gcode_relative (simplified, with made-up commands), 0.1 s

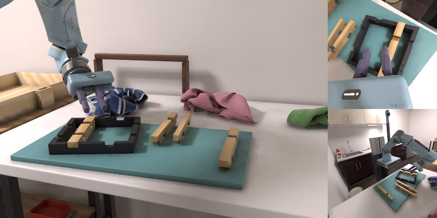R 543 -114 82, -55 -60 -58, -74 68 1, 28. Camera -95 -532 294, 90 33 -29, 34 -94 -3

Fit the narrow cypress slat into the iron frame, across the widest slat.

G91 G1 X1.3 Y-5.3 Z0.1 A0.1 B-0.1 C4.1 S27.7
